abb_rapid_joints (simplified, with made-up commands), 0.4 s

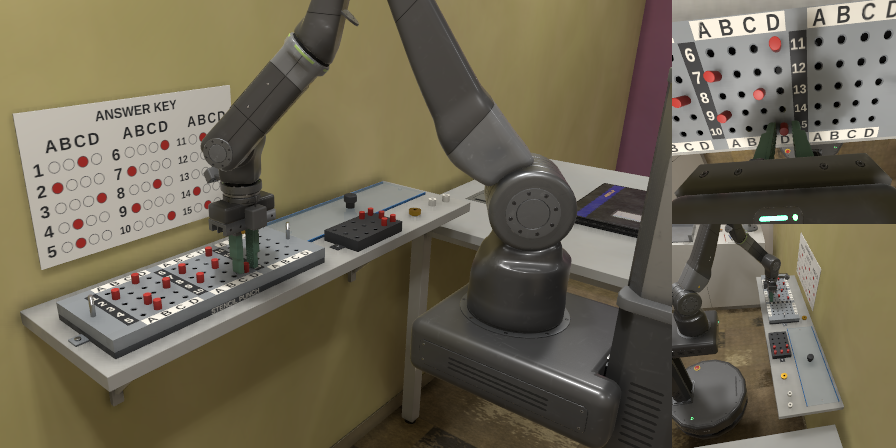R joints -31 42 96 0 42 31, 484 179 48, 0 0 -100, -1 -100 0, 21. Torso joints 487. Base. Camera -270 814 498, 61 -71 -36, -76 -65 1
MoveAbsJ [-31.0,41.7,95.9,0.0,42.5,31.4], v10, fine, tool0;
g_MoveTo 21.5;
Set_torso [487.1];
Set_base [0.0,0.0,0.0];

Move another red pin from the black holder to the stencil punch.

MoveAbsJ [-28.1,36.7,96.0,0.0,47.3,28.4], v150, fine, tool0;
